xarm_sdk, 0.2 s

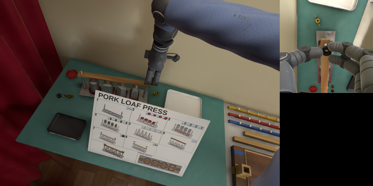R 780 -242 1006, 0 0 -100, -100 -3 0, 10, tips 0 -19 158, 15 12 159, -15 15 160. Base. Camera 285 -190 1608, 56 -2 -83, 16 -98 13
arm.set_servo_cartesian([780.3, -241.7, 1005.6, -179.8, 0.3, -88.0])
arm.set_gripper_position(54)
arm.move_thumb(0.0, -18.6, 158.4)
arm.move_index(15.2, 12.4, 159.3)
arm.move_middle(-15.2, 14.7, 160.3)
base.move(0.0, 0.0, 0.0)

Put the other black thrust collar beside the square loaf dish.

arm.set_servo_cartesian([763.7, -252.7, 996.9, -179.8, 0.3, -94.9])
arm.set_gripper_position(0)
arm.move_thumb(0.0, -15.2, 156.3)
arm.move_index(15.2, 10.4, 158.4)
arm.move_middle(-15.2, 10.6, 158.3)
